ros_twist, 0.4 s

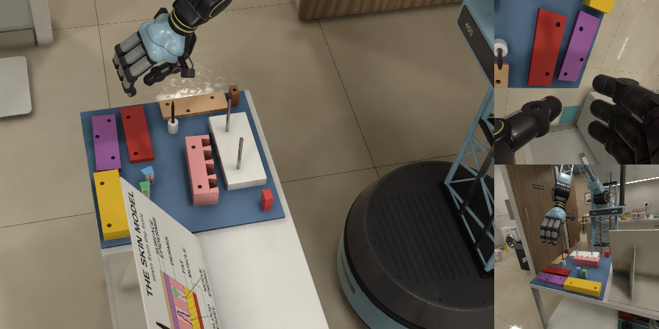R 903 -94 1017, 48 -10 -87, 86 25 44, 31, tips 0 -29 175, 30 26 177, 0 26 177, -30 26 177. Camera 1026 1064 2237, -19 -58 -79, -97 22 7

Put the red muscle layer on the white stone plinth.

twist: {linear: {x: 0.026, y: 0.005, z: -0.032}, angular: {x: 0.28, y: 0.01, z: -0.34}}
gripper: {position: 0.037}
thumb: {thumb_x: 0.000, thumb_y: 0.002, thumb_z: 0.002}
index: {index_x: 0.000, index_y: 0.000, index_z: 0.000}
middle: {middle_x: 0.000, middle_y: 0.000, middle_z: 0.000}
ring: {ring_x: 0.000, ring_y: 0.000, ring_z: 0.000}
